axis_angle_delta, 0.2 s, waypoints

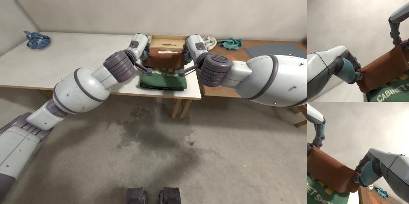R 755 -166 183, 70 4 -72, 71 4 70, 3, tips 22 40 153, 30 64 155, 10 64 156. L 769 41 180, 68 -17 -72, -70 15 -70, 2, tips 24 -42 154, 32 -65 155, 11 -64 156. Base. Head 0 55. Camera 233 0 488, 57 0 -82, 0 -100 0

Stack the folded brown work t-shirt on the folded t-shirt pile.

right position: -1.6 0.2 -1.8; rotation: 0.00 -1.00 0.00 1.5; gripper: 0.0; thumb: 0.4 3.5 -1.4; index: -0.1 -2.5 -1.1; middle: -0.3 -1.4 -0.8
left position: -1.6 0.2 -1.8; rotation: 0.00 -1.00 0.00 1.5; gripper: 0.0; thumb: 0.2 -3.7 -1.6; index: -0.3 2.2 -1.0; middle: -0.3 1.5 -0.8
base: 0.0 0.0 0.0
